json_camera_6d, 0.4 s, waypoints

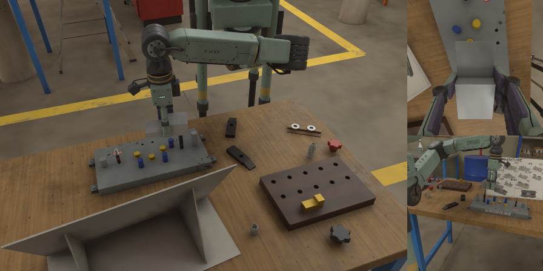R -105 -32 948, 3 76 65, -10 -64 76, 56. Base. Camera 731, -2 -76 -65
{"arm": {"position": [-0.105, -0.032, 0.948], "rotation": [-0.994, 0.089, -0.061, -0.105, -0.645, 0.757], "gripper": 0.056}, "base": [0.000, 0.000, 0.000]}

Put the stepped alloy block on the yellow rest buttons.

{"arm": {"position": [-0.158, 0.003, 0.972], "rotation": [-0.954, 0.212, -0.212, -0.299, -0.609, 0.735], "gripper": 0.043}, "base": [0.000, 0.000, 0.000]}
